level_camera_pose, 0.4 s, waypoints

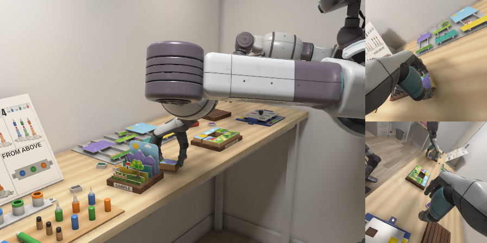R 227 435 1769, -1 100 0, -58 -1 -81, 59, tips 21 18 154, 30 97 155, 5 97 155. L -45 532 1270, 0 100 0, 93 0 -37, 52, tips 22 -21 153, 30 -94 154, 6 -94 154. Base. Camera 571, 0 30 95, 100 0 0
R557609692499600500442499419059t500500500i500500500m500500500 L489633568500600500593500463052t500500500i500500500m500500500 B500500500

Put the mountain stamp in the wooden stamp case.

R557609692500600500441500419059i500499500m500499500 L493619574500600500586500449039t501489498i500507499m500505499
